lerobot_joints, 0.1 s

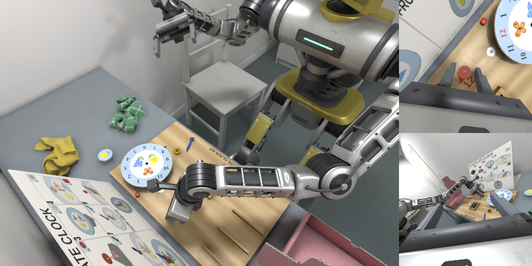R joints -36 32 64 123 -46 79 -38, 273 -350 984, 62 78 -8, 71 -60 -36, 110. L joints 52 -3 -47 58 -139 78 -17, 558 -58 738, 20 -33 -92, -85 -52 0, 44. Torso joints 318. Base. Camera 693 193 1387, -44 -46 -77, -72 70 -1
{"right_j1.pos": -35.8, "right_j2.pos": 32.1, "right_j3.pos": 64.4, "right_j4.pos": 123.3, "right_j5.pos": -46.4, "right_j6.pos": 79.1, "right_j7.pos": -37.8, "right_grip.pos": 100, "left_j1.pos": 52.5, "left_j2.pos": -3.2, "left_j3.pos": -47.3, "left_j4.pos": 58.1, "left_j5.pos": -138.8, "left_j6.pos": 77.5, "left_j7.pos": -17.4, "left_grip.pos": 40, "t1.pos": 317.6, "forward.pos": 0.0, "left.pos": 0.0, "turn_left.pos": 0.0}

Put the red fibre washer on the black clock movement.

{"right_j1.pos": -35.8, "right_j2.pos": 32.1, "right_j3.pos": 64.3, "right_j4.pos": 123.3, "right_j5.pos": -46.4, "right_j6.pos": 79.1, "right_j7.pos": -37.8, "right_grip.pos": 100, "left_j1.pos": 52.1, "left_j2.pos": -3.1, "left_j3.pos": -47.5, "left_j4.pos": 57.9, "left_j5.pos": -138.8, "left_j6.pos": 76.9, "left_j7.pos": -17.7, "left_grip.pos": 40, "t1.pos": 317.6, "forward.pos": -0.2, "left.pos": 0.0, "turn_left.pos": 0.0}
